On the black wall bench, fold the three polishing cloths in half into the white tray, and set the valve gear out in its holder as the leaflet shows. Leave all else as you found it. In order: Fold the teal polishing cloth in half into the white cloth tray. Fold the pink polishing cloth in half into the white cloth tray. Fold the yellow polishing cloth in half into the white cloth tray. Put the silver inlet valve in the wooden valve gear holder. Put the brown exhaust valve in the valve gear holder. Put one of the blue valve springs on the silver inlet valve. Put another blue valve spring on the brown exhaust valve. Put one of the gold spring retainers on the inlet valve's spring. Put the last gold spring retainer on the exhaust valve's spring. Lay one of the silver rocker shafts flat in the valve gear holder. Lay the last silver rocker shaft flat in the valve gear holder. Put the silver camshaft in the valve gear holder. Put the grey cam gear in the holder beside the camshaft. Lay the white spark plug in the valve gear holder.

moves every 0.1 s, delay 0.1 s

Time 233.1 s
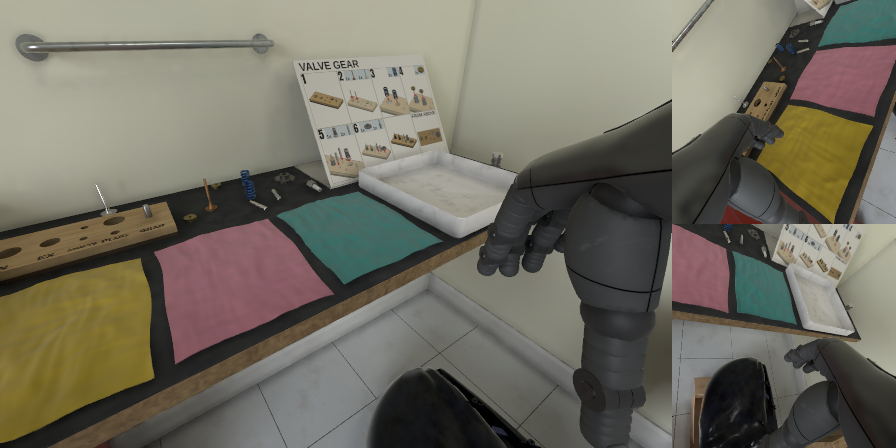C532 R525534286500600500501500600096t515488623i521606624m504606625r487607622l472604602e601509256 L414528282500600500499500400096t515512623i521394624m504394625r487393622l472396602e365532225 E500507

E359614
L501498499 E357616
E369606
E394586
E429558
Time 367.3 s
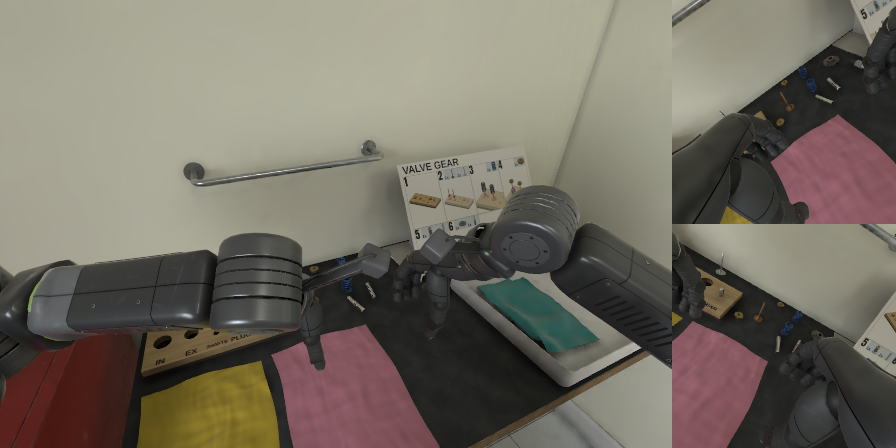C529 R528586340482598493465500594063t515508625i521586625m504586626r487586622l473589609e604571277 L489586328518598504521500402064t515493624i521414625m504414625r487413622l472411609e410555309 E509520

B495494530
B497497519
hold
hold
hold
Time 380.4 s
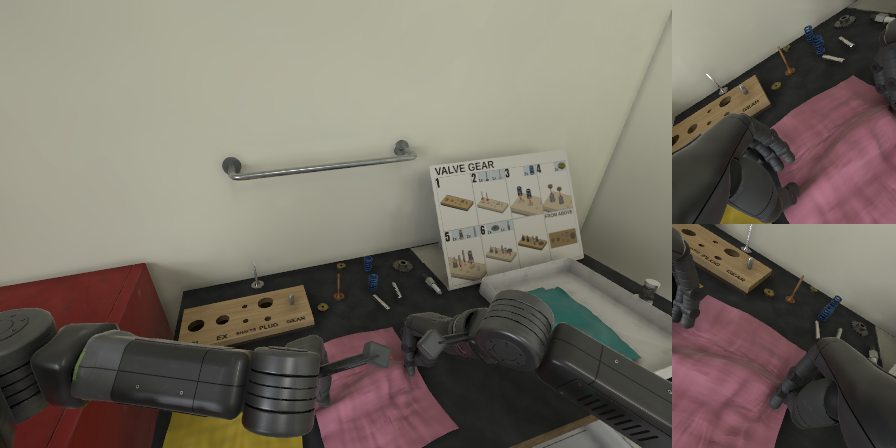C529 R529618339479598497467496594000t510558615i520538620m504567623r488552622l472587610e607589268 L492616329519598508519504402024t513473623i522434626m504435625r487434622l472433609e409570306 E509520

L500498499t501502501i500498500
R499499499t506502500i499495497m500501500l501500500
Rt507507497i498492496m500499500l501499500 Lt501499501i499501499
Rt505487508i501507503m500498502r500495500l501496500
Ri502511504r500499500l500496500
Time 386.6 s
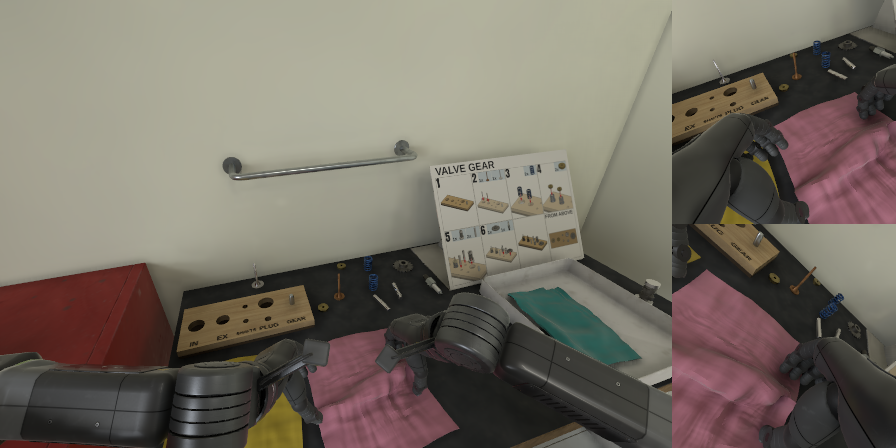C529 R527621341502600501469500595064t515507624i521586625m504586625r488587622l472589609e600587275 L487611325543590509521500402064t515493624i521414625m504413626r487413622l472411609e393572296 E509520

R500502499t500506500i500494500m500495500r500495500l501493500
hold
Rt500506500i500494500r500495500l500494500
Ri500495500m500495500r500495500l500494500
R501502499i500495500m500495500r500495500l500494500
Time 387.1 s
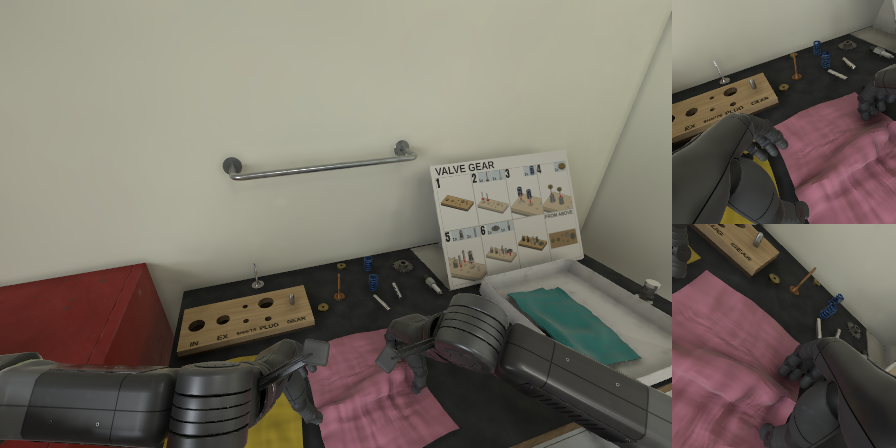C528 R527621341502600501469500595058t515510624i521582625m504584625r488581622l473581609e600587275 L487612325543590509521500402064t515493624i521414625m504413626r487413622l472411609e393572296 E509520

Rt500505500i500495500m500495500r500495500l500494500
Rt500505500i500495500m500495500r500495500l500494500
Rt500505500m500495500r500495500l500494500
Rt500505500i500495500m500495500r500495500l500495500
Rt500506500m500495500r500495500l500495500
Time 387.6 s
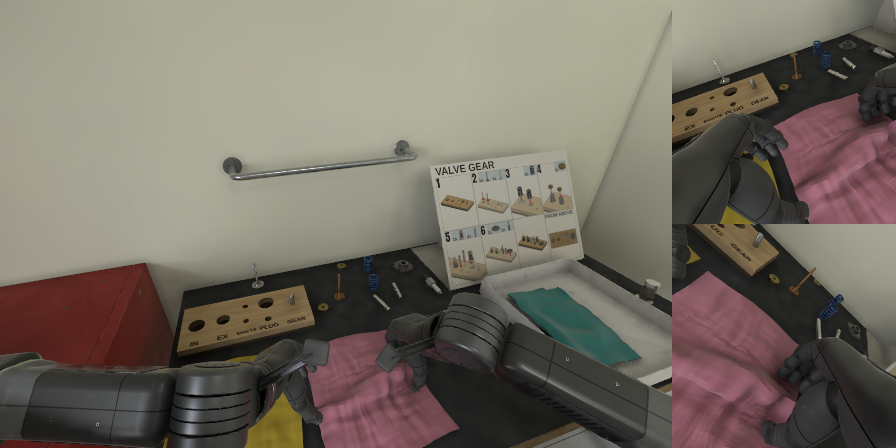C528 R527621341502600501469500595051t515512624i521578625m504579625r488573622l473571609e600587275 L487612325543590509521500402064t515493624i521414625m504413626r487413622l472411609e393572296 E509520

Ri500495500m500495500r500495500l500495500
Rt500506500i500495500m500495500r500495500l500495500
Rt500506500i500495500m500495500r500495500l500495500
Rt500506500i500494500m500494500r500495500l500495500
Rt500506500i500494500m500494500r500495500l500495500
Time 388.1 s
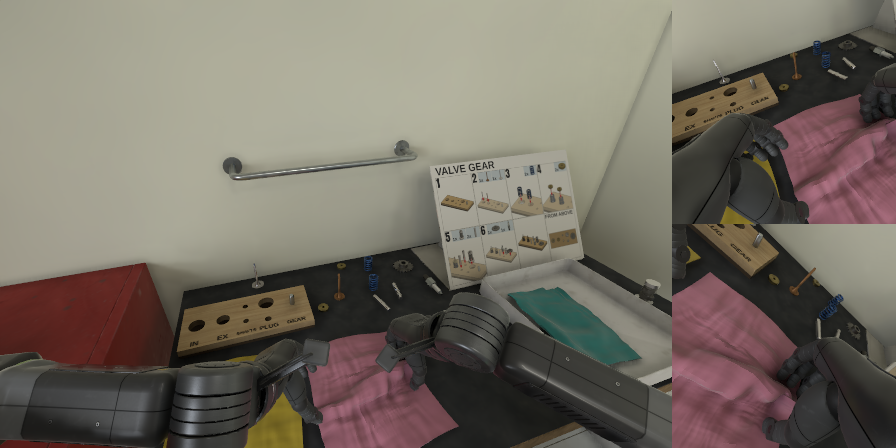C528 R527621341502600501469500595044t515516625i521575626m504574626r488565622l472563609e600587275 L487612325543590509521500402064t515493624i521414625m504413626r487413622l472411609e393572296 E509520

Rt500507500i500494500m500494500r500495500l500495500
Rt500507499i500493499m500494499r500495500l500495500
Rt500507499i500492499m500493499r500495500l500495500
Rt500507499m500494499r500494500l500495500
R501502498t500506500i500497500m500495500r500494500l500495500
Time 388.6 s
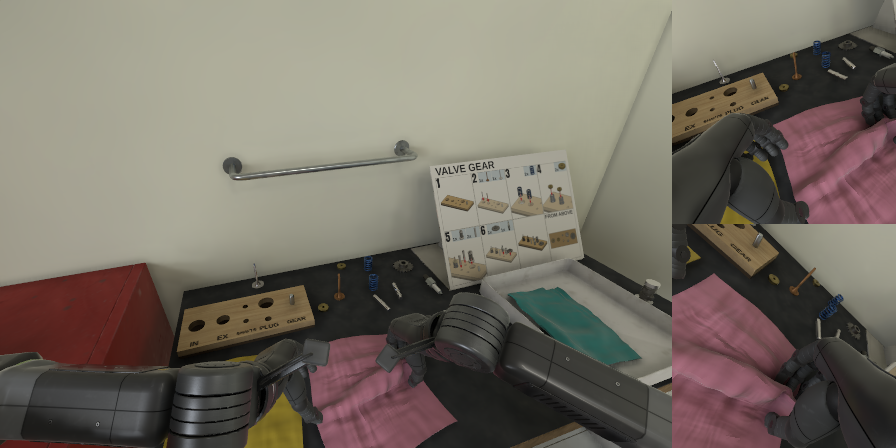C528 R527621341502600501469499595030t515523624i521569626m504566625r488557622l472555609e600587275 L487612325543590509521500402064t515493624i521414625m504413626r487413622l472411609e393572296 E509520

Rt500505500i500499499m500495500r500494500l501495500
Rt500505500m500495500r500494500l501496500
Rt500505500m500495500r500494500
Rt500506500i500501500m500495500
Rt500506500m500495500
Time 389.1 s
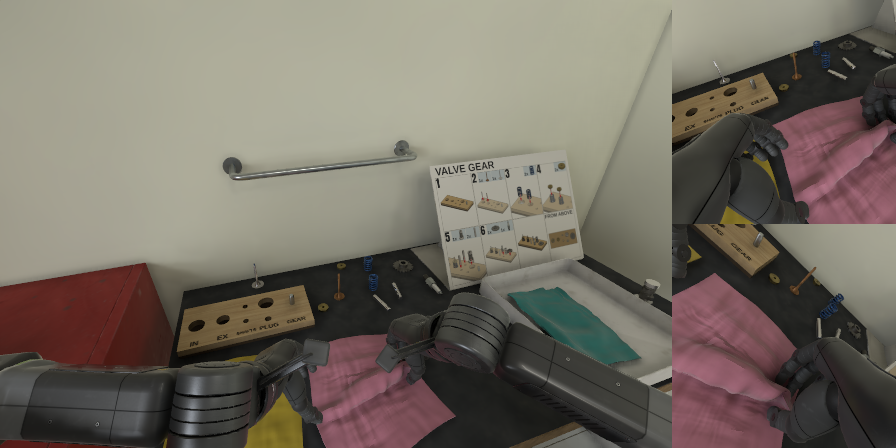C528 R527621341502600501469500595020t515528625i521568625m504559626r488548622l473549609e600587276 L487611325543590509521500402064t515493624i521414625m504413626r487413622l472411609e393572296 E509520

R501503500t500507500m500494500
R501503500t500502499m500494499
Ri500501500m500494499
R501502500m500494500
Rm500495500
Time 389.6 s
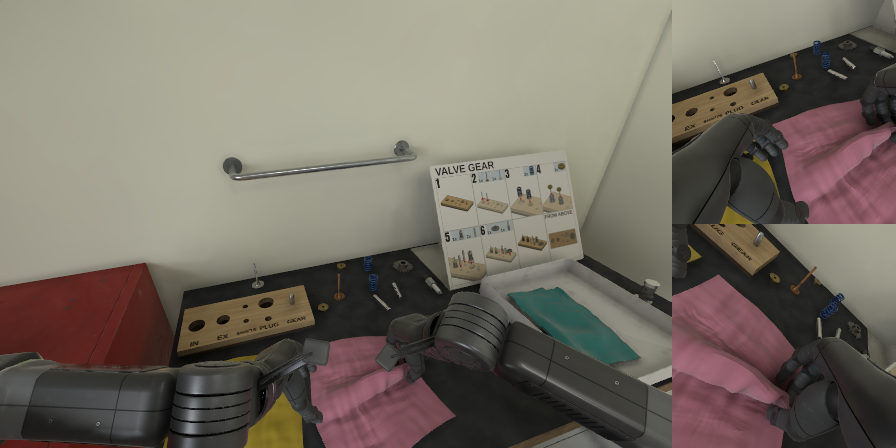C528 R527621341502600500469500595017t515528625i521570625m504551625r488547622l473549609e600587276 L487612325543590509521500402064t515493624i521414625m504413626r487413622l472411609e393572297 E509520

Rt501511498i499497500m500499499r500509500l500508500
Rt503527491i499488497m501495496
Rt505541480i499479494m501491494r500507500
R501502498t505538477i499477492m501488493r500501500l500502500
Rt504532480l500499500
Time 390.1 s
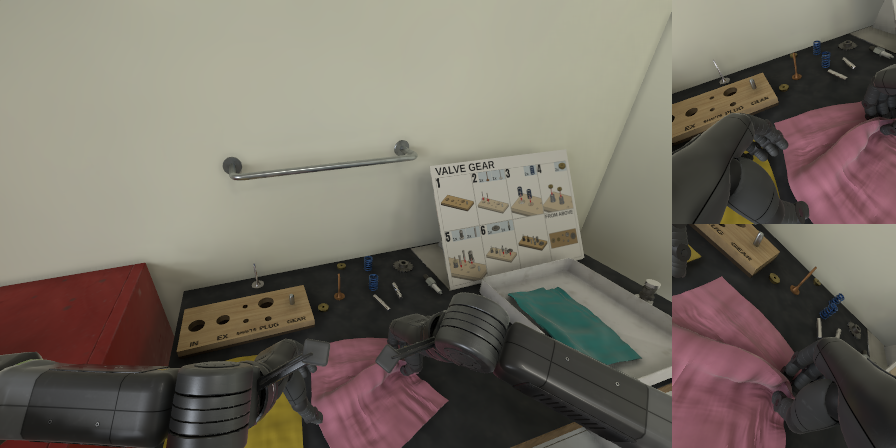C528 R527621341502600501469500595000t518546620i521561623m503549624r488555622l473557609e600587275 L487611325543590509521500402064t515493624i521414625m504413626r487413622l472411609e393572296 E509520

Rm502487494r500498500l500498500
Rt503530480i500482493r500498500l500498500
R500502499t503531480m501486493r500498500l500498500
Ri499481493r500498500l500498500
hold
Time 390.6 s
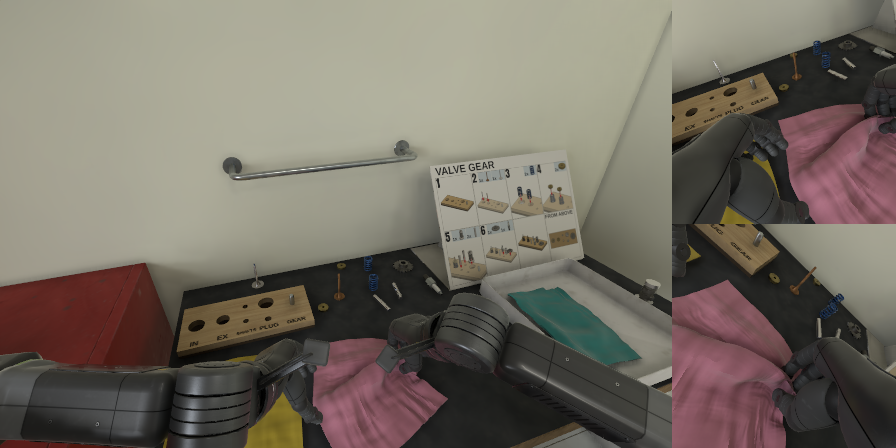C528 R528621341502600501469500595000t518547620i521562624m504547624r488552622l472554609e600587275 L487612325543590509521500402064t515493624i521414625m504413626r487413622l472411609e393572296 E509520

Rt503532479i499480492r500498500
Ri501479492l500499500
R500502498499500500500
hold
R499503498i498478491l500499500
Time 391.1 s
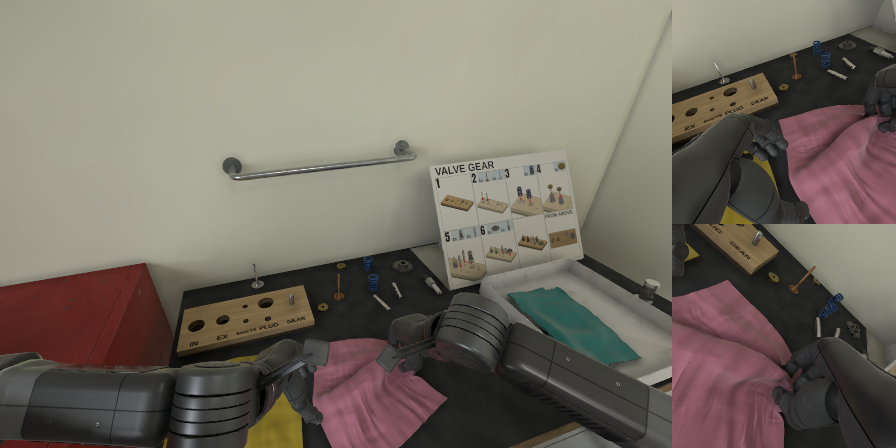C528 R528621341502600501469500595000t520549620i522563625m504542622r488550622l472552609e600587275 L487611325543590509521500402064t515493624i521414625m504413626r487413622l472411609e393572296 E509520

Rm501493496r500499500
R499502498
Rt502530480i500477491
hold
hold
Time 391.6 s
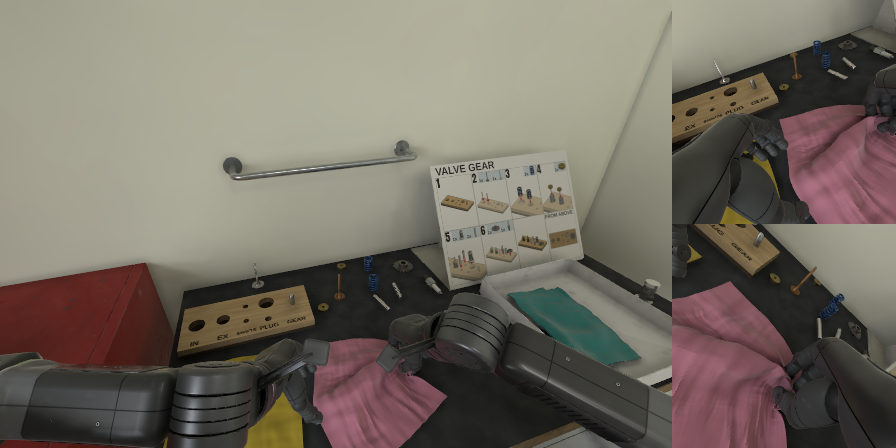C528 R528621341502600501469500595000t519550620i520563625m504541622r488549622l472552609e600587275 L487612325543590509521500402064t515493624i521414625m504413626r487413622l472411609e393572296 E509520

hold
R500499499499500502500
R501499500498500504500
R501497500497499507500
R501494500497499510500
R502493500497500511500
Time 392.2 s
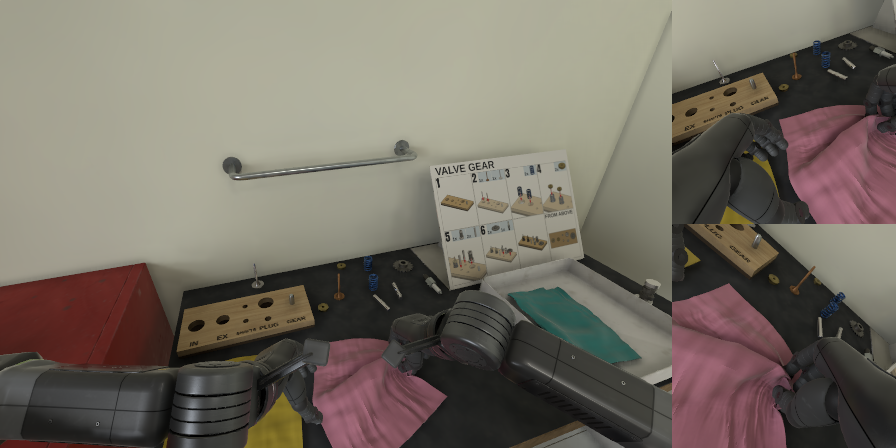C529 R528621341497600498469501595000t520551620i520564625m505541622r488549622l472552609e601588274 L487612325543590509521500402064t515493624i521414625m504413626r487413622l472411609e393572296 E509520

R503494499496500511500
R503495499496499511500
R503495499496499511500
R504496499497499511500
R504497499496499511500
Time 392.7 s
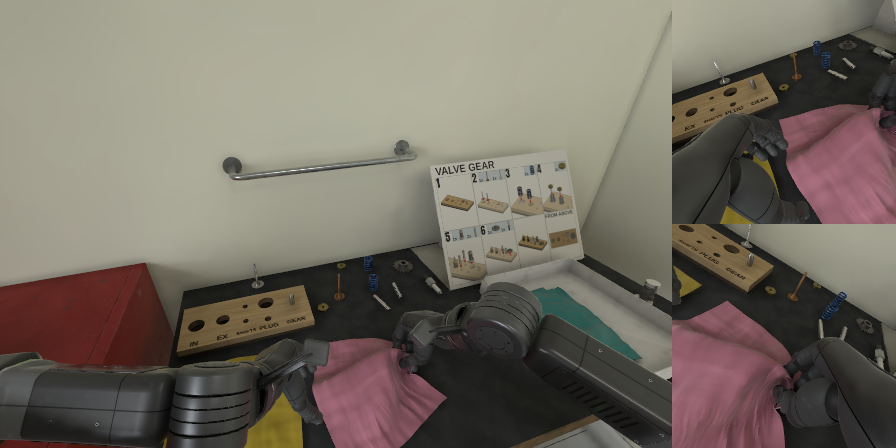C529 R528618341478597492467501595000t520551620i521564625m505540622r488549622l472552609e604589270 L487611325543590509521500402064t515493624i521414625m504413626r487413622l472411609e393572296 E509520

R504498499496499511500
R503497499496499510500
R502498499497499509500
R502497500498499507500
hold
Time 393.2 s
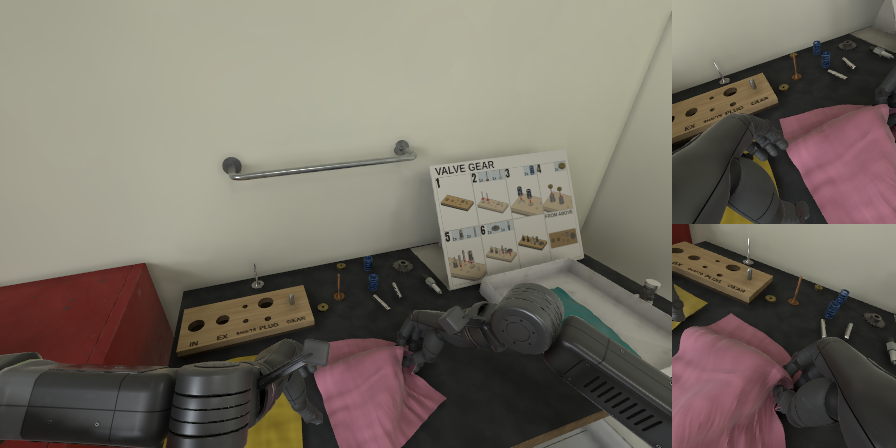C529 R529617340462591486466500594000t520551620i521565625m505540622r488549622l472552609e607592267 L487611325543590509521500402064t515493624i521414625m504413626r487413622l472411609e393572296 E509520

hold
hold
R500499499499499501500 L502499500500500502500
R500499500499497503500 L504498502499500504500
R500498501498495505500 L507498504498499507500
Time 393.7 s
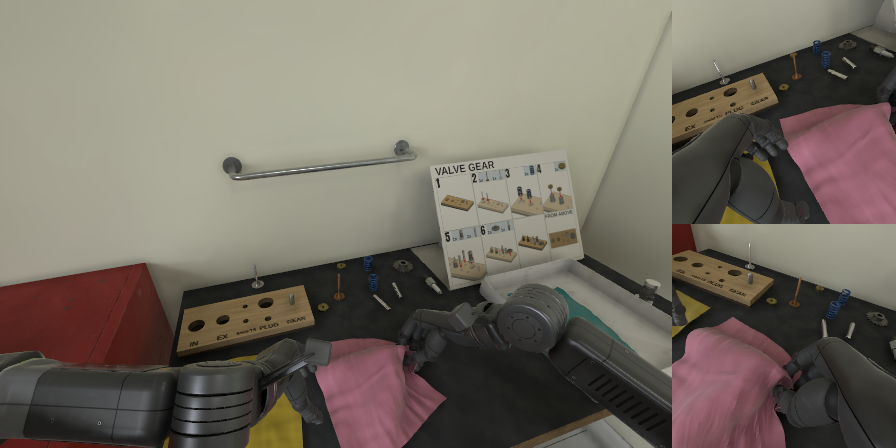C528 R529617340458589484464501593000t520551620i521565625m505540622r488549622l472552609e607592266 L488611325541591509521501402064t515493624i521414625m504413626r487413622l472411609e393572297 E509520

R501498501497494507500 L508498506498499509500
R501498501497493507500 L509499506497499511500
R501498501497493507500 L509499506497499511500
R500498500498495505500 L509499506497499511500
R500499500498497504500 L509500506498500510500
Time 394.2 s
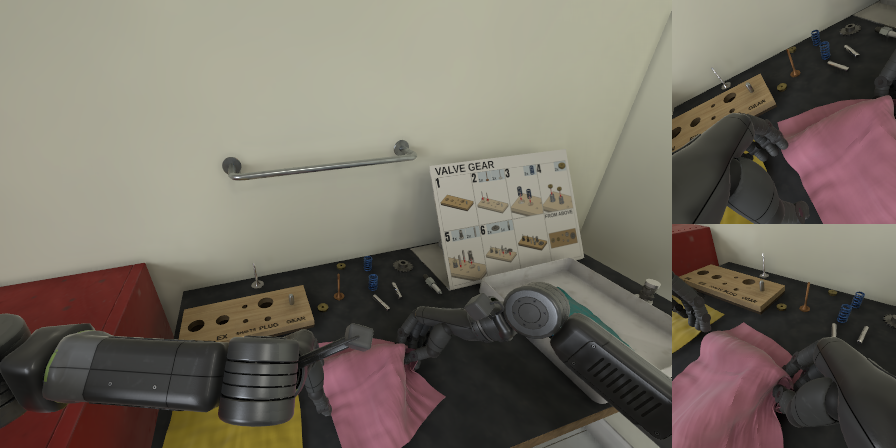C529 R529616341451583475454500589000t520551620i521565625m505540621r488549622l472552609e605594267 L491612328526596506523500403064t515493624i521414625m504413626r487413622l472411609e404569304 E509520

L509500505498500510500
L509501505498500510500
L509501505497500511500
L508502505497500511500
L508503505498500510500
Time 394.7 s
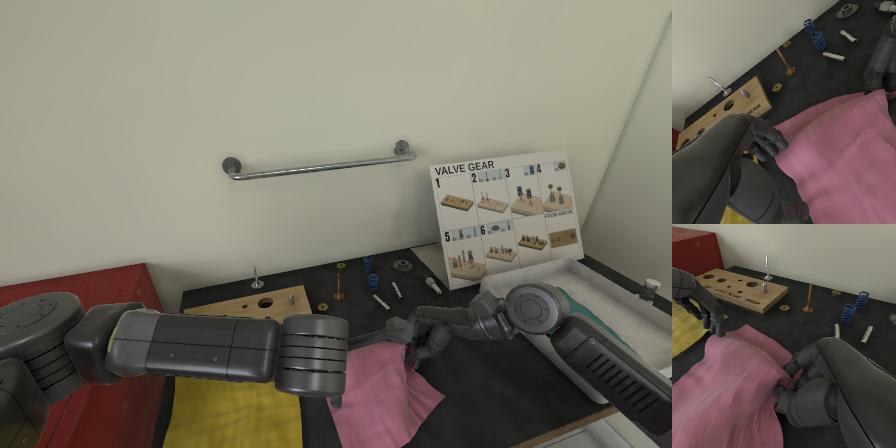C529 R529616341449582473453500588000t520551620i521565625m505539621r488549622l472552609e604594267 L495613331508600501523499403064t515493624i521414625m504413626r487413622l472411609e416567309 E509520

L506505504498500508500e519495506
L504510502499500505500
L501513500
L500513499
L499510499
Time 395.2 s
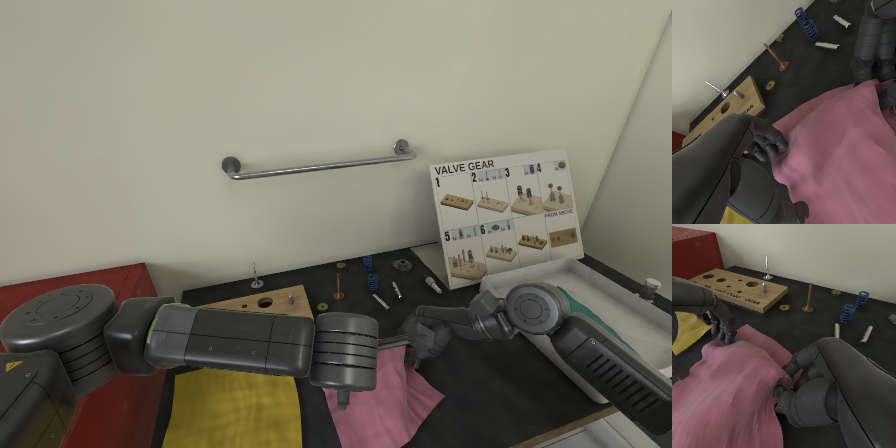C529 R529616341449582473453500588000t520551620i521565625m505539621r488549622l472552609e604594267 L496617333498600499523500403064t515493624i521414625m504413626r487413622l472411609e424566312 E509520

hold
L500501499
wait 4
L499500500
L499501500
L499502499
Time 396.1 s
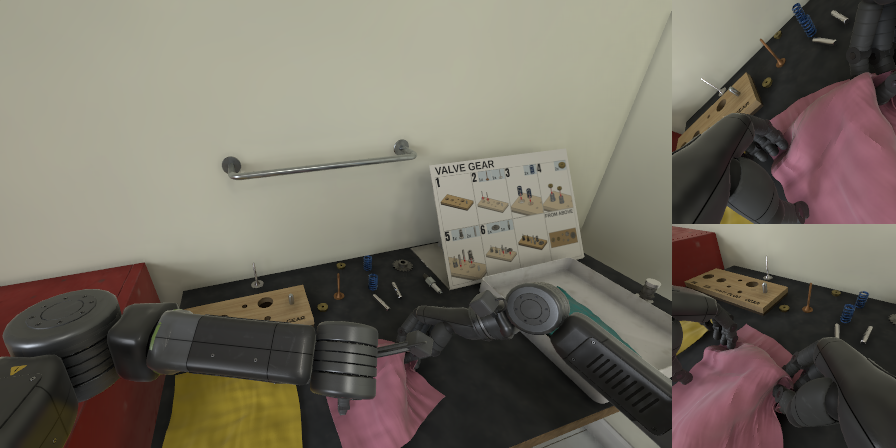C529 R529616341449582473453500588000t520551620i521565625m505539621r488549622l472552609e604594267 L497619332498600499523500403064t515493624i521414625m504413626r487413622l472411609e424568311 E509520

L499502499
hold
L499502499
hold
L499503499
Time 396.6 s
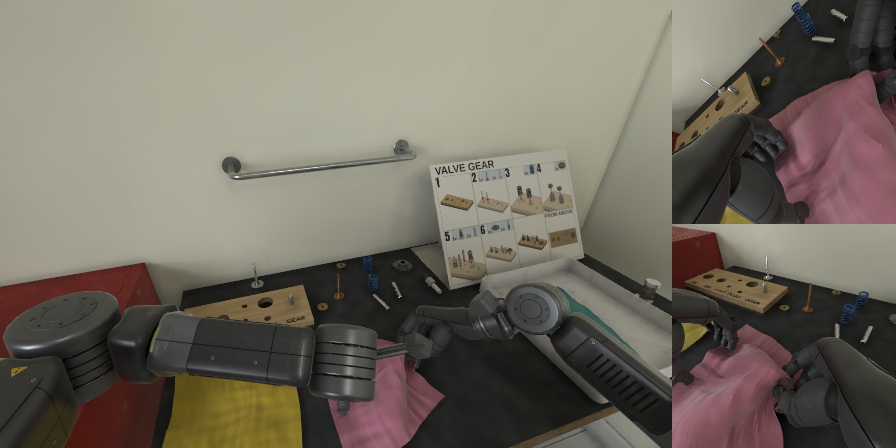C529 R529616341449582473453500588000t520551620i521565625m505539621r488549622l472552609e604594267 L496620333498600499523500403064t515493624i521415625m504413626r487413622l472411609e424569311 E509520

L499499499
hold
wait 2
L500499499
hold
Lm500501500
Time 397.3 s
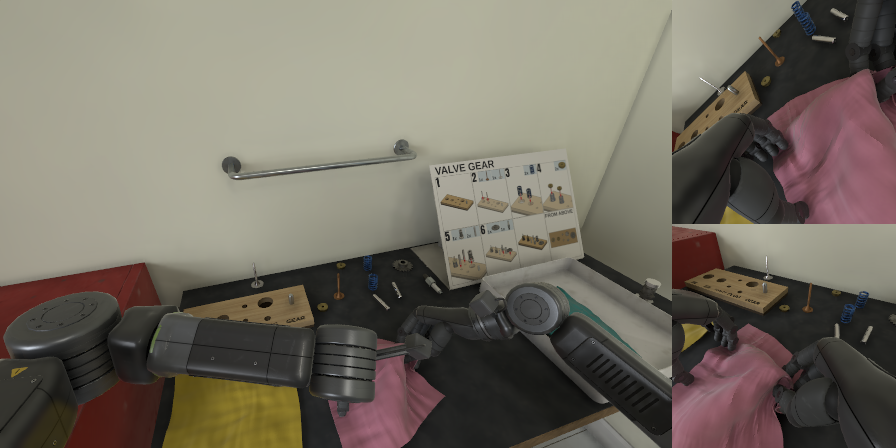C529 R529616341449582473453500588000t520551620i521565625m505539621r488549622l472552609e604594267 L496620333498600499523500403064t515493624i521414625m504413625r487413622l472411609e424569311 E509520

L500500499
L500502499
hold
L499503499
hold
L499502499t500496500i500504500m500504500r500503500l500501500
Lt500495500i500506500m500505500r500505500l500503500
Lr500505500l500503500
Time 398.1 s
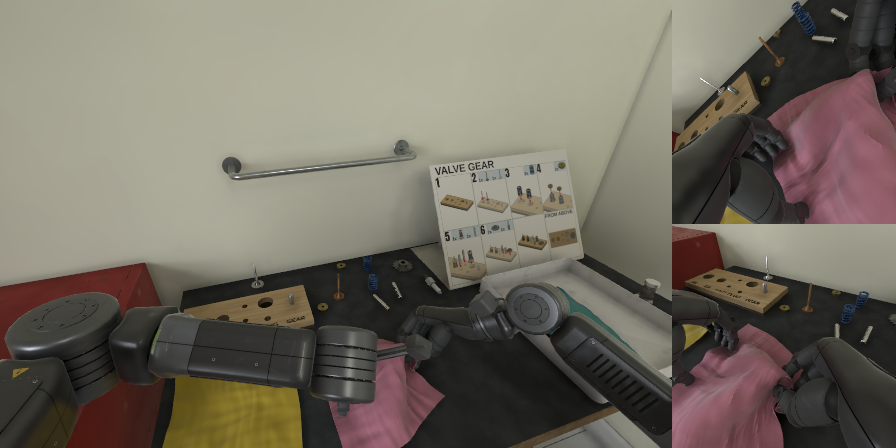C529 R529616341449582473453500588000t520551620i521565625m505539621r488549622l472552609e604594267 L496621333498600500523500403063t515493624i521415625m504414625r487414622l472412609e424569312 E509520

Lt500495500i500505500r500505500l500504500
Lt500495500i500505500m500505500r500505500l500504500
Lt500495500i500505500r500505500l500504500
Lt500495500i500505500m501500500r500505500l500503500
Lt500495500i500505500m500499500r500505500l500503500
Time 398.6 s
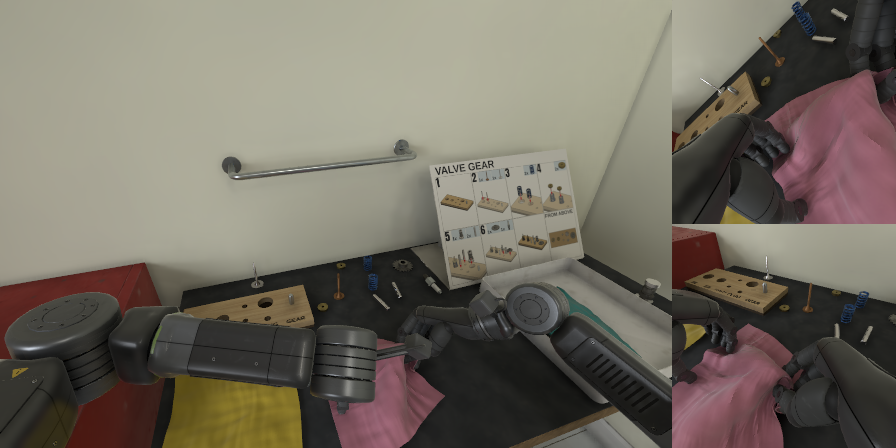C529 R529616341449582473453500588000t520551620i521565625m505539621r488549622l472552609e604594267 L496621333498600500523500403056t515489624i521420625m504416625r487422622l472418610e424569311 E509520

Lt500495500i500505500r500505500l500504500
L500501498t500495500r500505500
Lt500495500i500501500r500505500l500504500
L500502498t500495500r500505500l500504500
Lt500495500r500505500l500504500
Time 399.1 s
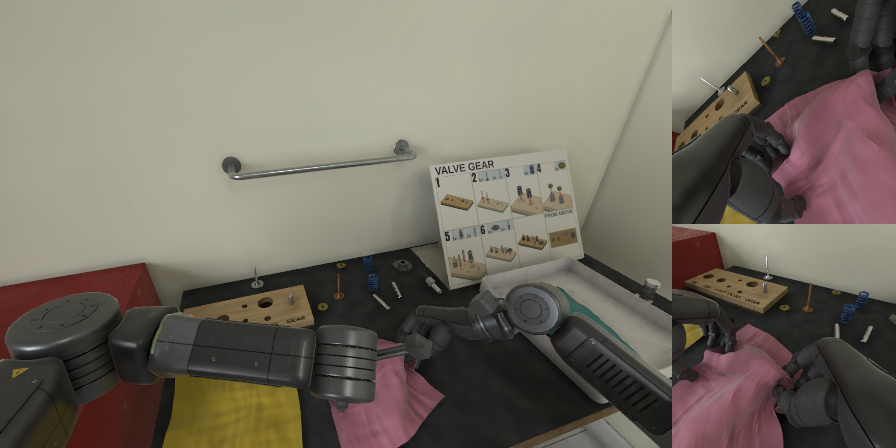C529 R529616341449582473453500588000t520551620i521565625m505539621r488549622l472552609e604594267 L496621333498600500523500403052t515486624i521421626m504415625r487430622l472423610e424569311 E509520

Lr500505500l500504500
L499502499t500495500i500501500r500505500l500504500
Lt500494500r500505500l500505500
Lr500505500l500505500
Lt501498500r500502500l500502500
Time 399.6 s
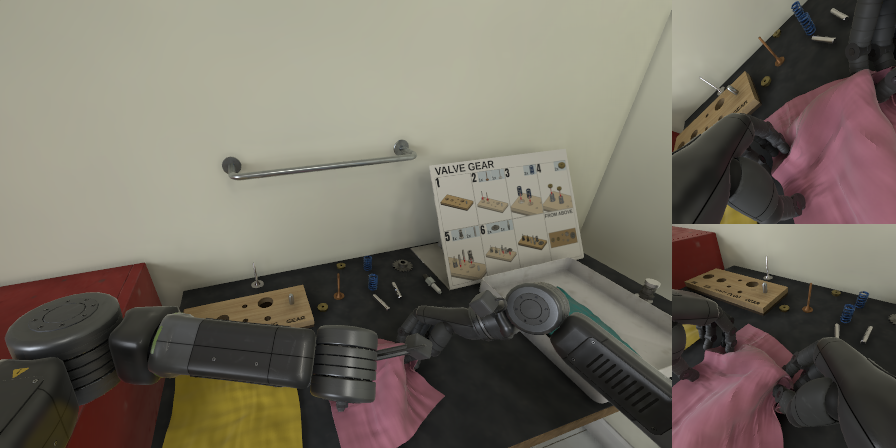C529 R529616341449582473453500588000t520551620i521565625m505539621r488549622l472552609e604594267 L497621333499600499523500403052t515484625i521420625m504415625r487438622l472430610e424569312 E509520

Lt502479496i500511499m501506500r500483500l500489500
Lt504462488i500520497m501511499
Lt505453479i499527493m501515497r500488500l500492499
L500501498t504467483i499524493m500515497r500501500l500503499
Lt502484492i500517494m500513497r500508500l500508500
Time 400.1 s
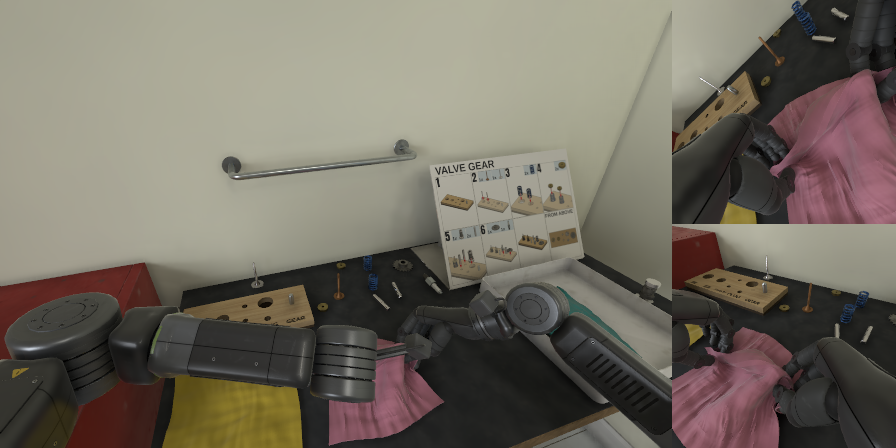C529 R529616341449582473453500588000t520551620i521565625m505539621r488549622l472552609e604594267 L496621333498600499523500403004t518449615i521437623m505424624r487424622l472422609e424569311 E509520

L499501498t502487494i500518494r500508500l500508500
Lt502486493i499520493m500507499r500506500l501506500
Lt502485492i499521493m500507499r500504500l501504500
Lt502484491i499522492r500503500l500503500
Lt502483490i500523491m500507498r500503500l500503500
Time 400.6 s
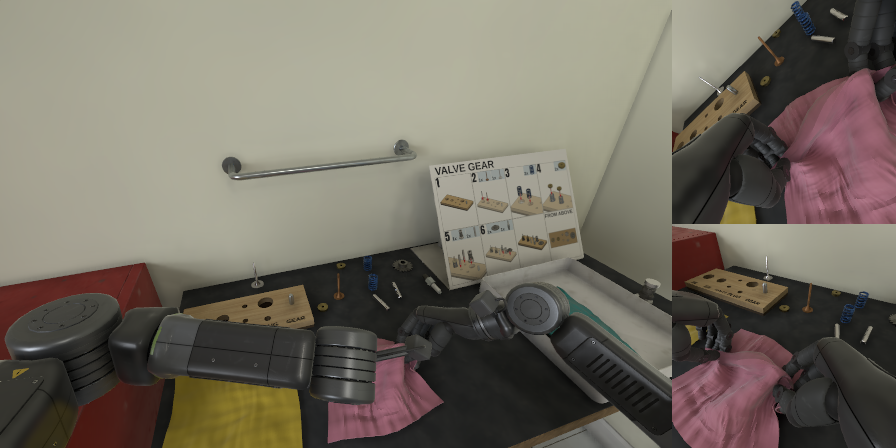C529 R529616341449582473453500588000t520551620i521565625m505539621r488549622l472552609e604594267 L497621333499600500523500403000t518445615i520435624m504435623r487434622l473432609e424569311 E509520

L499503500i499524491m500507498r500503500l500503500
Lt502482489
Li498525491m500507498r500502500
Lt503481488i499526490r500502500l500502500
Lt503480488m501507498
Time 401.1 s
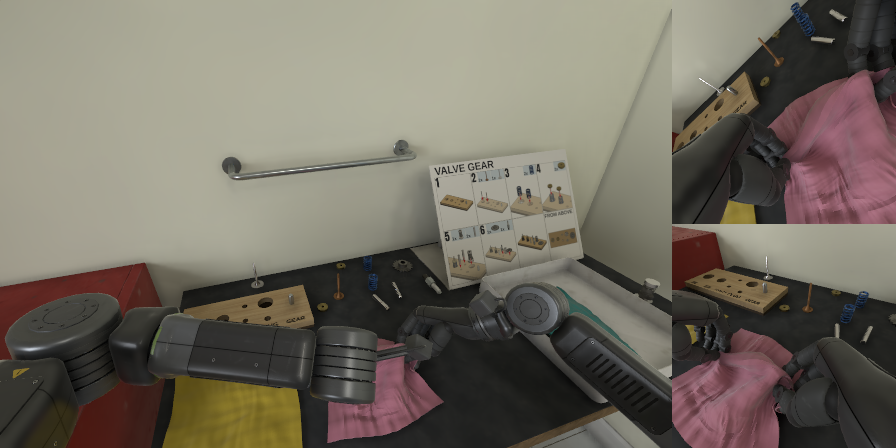C528 R529616341449582473453500588000t520551620i521565625m505539621r488549622l472552609e604594268 L497621333499600500523500403000t517445616i519436625m504437623r487438622l473436609e424569312 E509520

Lt504480487r500502500l500502500
Li504527489m501507498
L496503499
R499497500501500498500 L498501499499502499500t503479487l500501500
R500495500502499496500 L500498498499504498500m500506498r500502500l500502500
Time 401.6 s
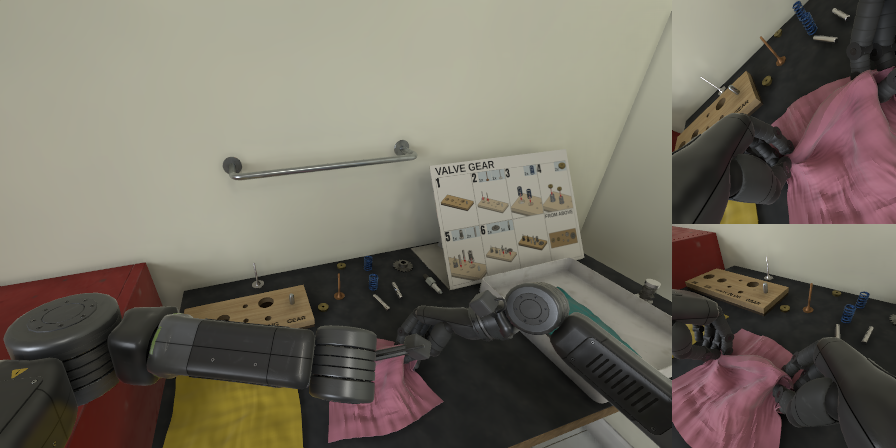C529 R529616341449582473453500588000t520551620i521565625m505539621r488549622l472552609e604594268 L496621333499600500523500403000t519444616i529439625m504440623r487440622l472438609e424569312 E509520

R500492499504499494500 L499492496500505497500t501479486i490524490m500507497
R499490499505499492500 L498488495501506496500m500508497
R499489499506498490500 L497484495501507495500t502479486r500501500l500501500
R499489499506498490500 L496485496501508496500i491524489r500502500l500501500
R499488500505498492500 L497484497500507496500t503478485i491525489m501508497l500502500
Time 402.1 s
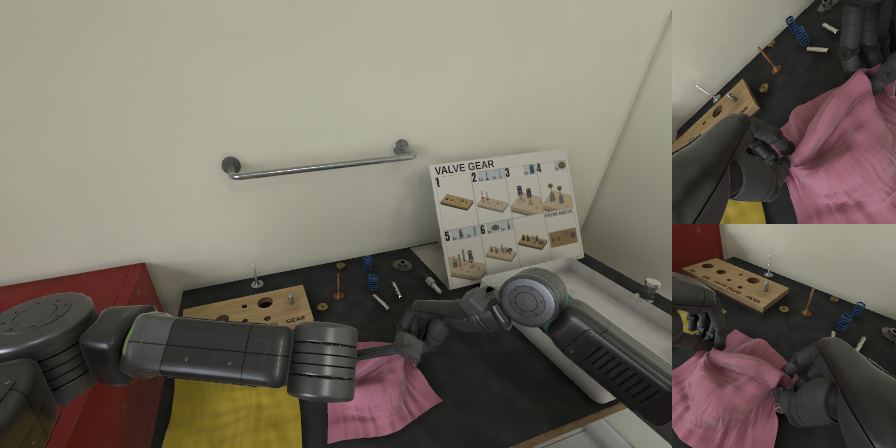C529 R529613341461590478451500587000t520551620i521565625m505539621r488549622l472552609e604590269 L496616331505600500513499401000t517443616i528439626m503440624r487443622l472441609e418568310 E509520

R500487499504499493500 L498484497500506497500m501509496
R501486498503499494500 L499483497500504498500i495528488
R501484498503500495500 L499483498500504499500
R502483497503500495500 L500483498500504499500
R502482497503500495500 L500483499500503500500i496529487e497488500
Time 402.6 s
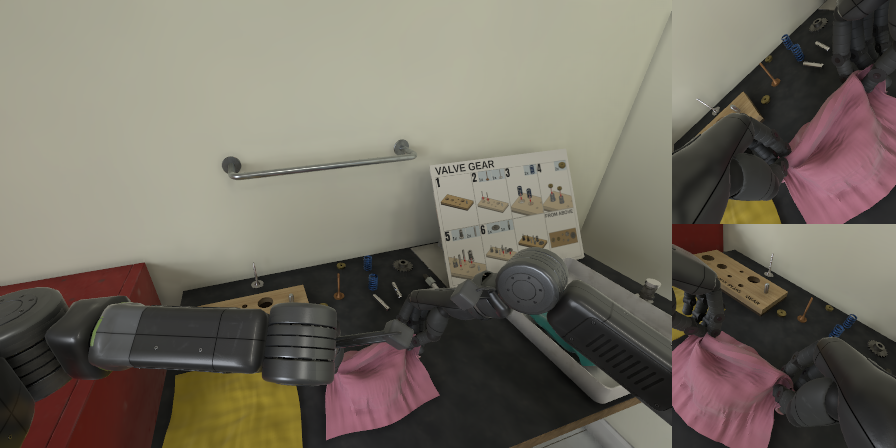C529 R530606341471594483450500586000t520552619i521565625m505539621r488549622l472552609e605586272 L495609330508600499504499400000t515442616i523438626m503439624r487444622l472442609e413565308 E509520

R502483497503499495500 L500482498500503500500
R502482498503499496500 L499482499500503500500
R502483497502500496500 L499483498500503499500r500501500
R502482497502500496500 L500483498500503499500
R502483497503500496500 L500482498500504500500
